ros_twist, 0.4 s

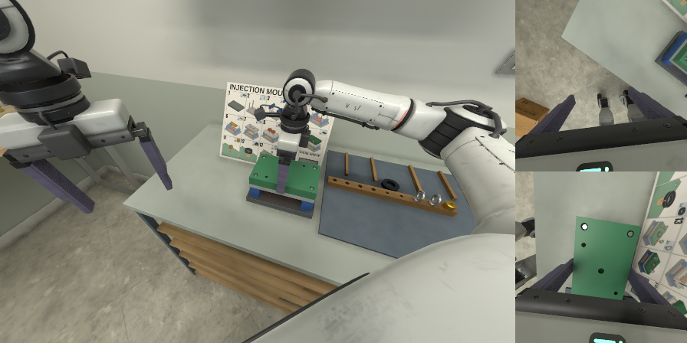R 460 -263 101, 0 0 -100, 75 -66 0, 120. L 436 115 223, 0 0 -100, 0 -100 0, 128. Base. Camera 145 -32 488, 65 -28 -70, -39 -92 0

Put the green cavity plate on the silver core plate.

right_twist: {linear: {x: 0.001, y: -0.001, z: 0.000}, angular: {x: 0.00, y: 0.00, z: 0.00}}
right_gripper: {position: 0.128}
left_twist: {linear: {x: 0.000, y: 0.000, z: 0.000}, angular: {x: 0.00, y: 0.00, z: 0.00}}
left_gripper: {position: 0.128}
cmd_vel: {linear: {x: 0.000, y: 0.000}, angular: {z: 0.000}}
